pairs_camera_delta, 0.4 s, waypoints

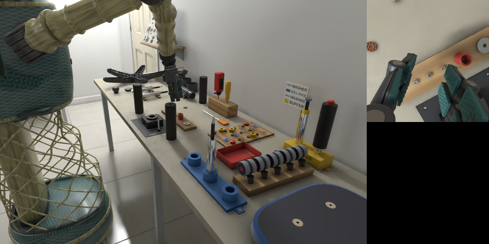R -36 -138 1375, 20 92 34, -28 39 -88, 46. Base. Camera 561, 0 -91 -42

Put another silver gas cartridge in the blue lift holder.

position x=-36 y=-51 z=+118 rotation rx=+2.4 ry=-24.5 rz=+8.6
